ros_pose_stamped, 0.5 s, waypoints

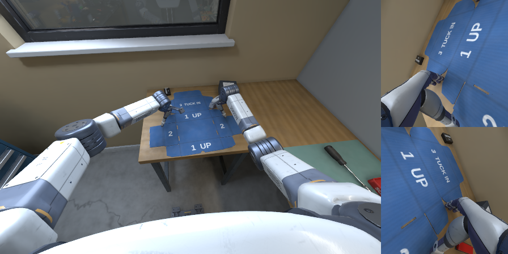R 706 -260 883, -6 -29 -96, 91 39 -17, 96, tips 15 -12 123, 21 106 124, 4 106 125, -13 107 122, -28 104 102. L 684 76 883, -8 28 -96, -93 32 17, 96, tips 15 12 123, 21 -107 124, 4 -107 125, -13 -107 122, -28 -104 102. Base. Head -7 52. Camera 125 -10 1501, 61 -7 -79, -12 -99 0
right_pose: {position: {x: 0.7062, y: -0.2600, z: 0.8825}, orientation: {x: 0.536, y: 0.831, z: -0.137, w: 0.054}}
right_gripper: {position: 0.0960}
right_thumb: {thumb_x: 0.0150, thumb_y: -0.0121, thumb_z: 0.1231}
right_index: {index_x: 0.0207, index_y: 0.1061, index_z: 0.1241}
right_middle: {middle_x: 0.0039, middle_y: 0.1064, middle_z: 0.1253}
right_ring: {ring_x: -0.0125, ring_y: 0.1067, ring_z: 0.1216}
right_little: {little_x: -0.0281, little_y: 0.1044, little_z: 0.1022}
left_pose: {position: {x: 0.6842, y: 0.0761, z: 0.8826}, orientation: {x: -0.565, y: 0.811, z: 0.140, w: 0.049}}
left_gripper: {position: 0.0960}
left_thumb: {thumb_x: 0.0151, thumb_y: 0.0120, thumb_z: 0.1231}
left_index: {index_x: 0.0208, index_y: -0.1065, index_z: 0.1239}
left_middle: {middle_x: 0.0039, middle_y: -0.1065, middle_z: 0.1252}
left_ring: {ring_x: -0.0125, ring_y: -0.1069, ring_z: 0.1215}
left_little: {little_x: -0.0281, little_y: -0.1044, little_z: 0.1022}
base: {forward: 0.0000, left: 0.0000, turn_left: 0.000}
head: {pan: -0.117, tilt: 0.909}

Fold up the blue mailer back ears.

right_pose: {position: {x: 0.6466, y: -0.2530, z: 0.8825}, orientation: {x: 0.423, y: 0.894, z: -0.132, w: 0.072}}
right_thumb: {thumb_x: 0.0149, thumb_y: -0.0120, thumb_z: 0.1231}
right_index: {index_x: 0.0211, index_y: 0.1056, index_z: 0.1242}
right_middle: {middle_x: 0.0039, middle_y: 0.1063, middle_z: 0.1253}
left_pose: {position: {x: 0.6369, y: 0.1018, z: 0.8826}, orientation: {x: -0.436, y: 0.887, z: 0.131, w: 0.069}}
left_index: {index_x: 0.0211, index_y: -0.1057, index_z: 0.1242}
left_middle: {middle_x: 0.0040, middle_y: -0.1062, middle_z: 0.1253}
base: {forward: -0.0004, left: 0.0000, turn_left: 0.000}
head: {pan: -0.122, tilt: 0.899}
